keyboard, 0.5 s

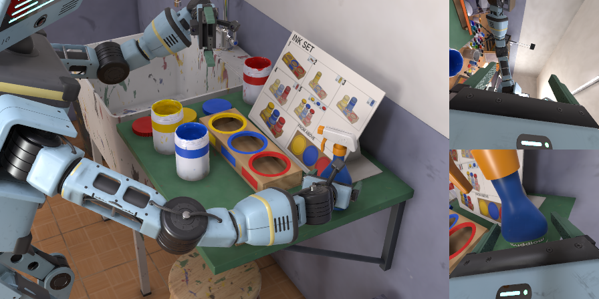R 279 931 1174, 40 33 86, 91 1 -42, 105. L -38 660 1404, 13 0 -99, 1 -100 0, 110. Base. Camera 1854, 0 58 81, 100 0 0

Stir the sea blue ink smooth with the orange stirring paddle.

R> a43 r22 s61 k3 e3 j2 x40
